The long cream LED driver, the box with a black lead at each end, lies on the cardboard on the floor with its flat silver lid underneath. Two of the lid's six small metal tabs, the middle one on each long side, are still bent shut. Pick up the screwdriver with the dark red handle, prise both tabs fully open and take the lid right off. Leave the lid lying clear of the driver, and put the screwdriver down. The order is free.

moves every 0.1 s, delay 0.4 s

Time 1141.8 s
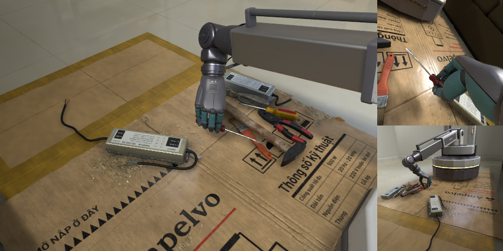C543 R515635401500600500490500401017t515530622i522562623m504560623r487556619l473557607e528578411

hold
hold
hold
hold
hold
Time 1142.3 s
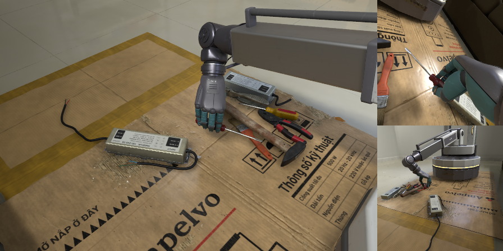C543 R515634401500600500490500401017t515530622i522562623m504560623r487556619l473557607e528577411

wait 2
R500499500500503500500
R500498499500507500500
R500497498500512500500
R500497497500516501500
R501497496501518501500
R500496496501519501500
R500496496501519501500
R501496497500519501500
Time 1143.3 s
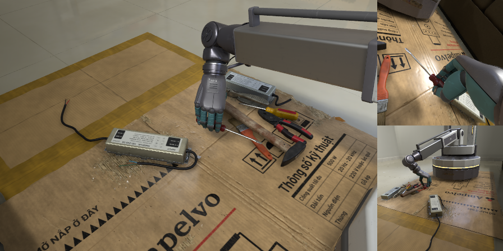C543 R515634401500600500478500403017t515530622i522562623m504560623r487556619l473557607e532576409

R501496497500519501500
R500496496501520501500
R500497496501519501500t502524491r501497499
R500496496501519501500
